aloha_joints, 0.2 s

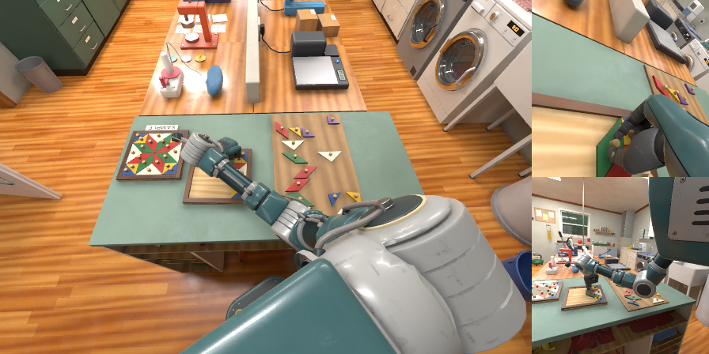R joints 21 4 -22 84 -26 -96 76, 562 -151 37, 0 -1 -100, 50 -87 1, 4, tips 15 33 125, 15 59 127, 6 44 68, -10 41 61, -21 40 55. Torso joints 850. Base. Head -32 60. Camera 110 -37 694, 42 -26 -87, -52 -85 0
[0.371, 0.067, -0.388, 1.474, -0.454, -1.669, 1.328, 0.04, 0.015, 0.033, 0.125, 0.015, 0.059, 0.127, 0.006, 0.044, 0.068, -0.010, 0.041, 0.061, -0.021, 0.040, 0.055, 0.850, 0.000, 0.000, 0.000, -0.551, 1.052]

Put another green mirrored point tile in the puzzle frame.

[0.378, 0.066, -0.387, 1.490, -0.454, -1.689, 1.316, 0.13, 0.015, 0.026, 0.124, 0.014, 0.067, 0.126, 0.006, 0.044, 0.070, -0.010, 0.041, 0.063, -0.021, 0.040, 0.057, 0.850, 0.000, 0.000, 0.000, -0.551, 1.052]
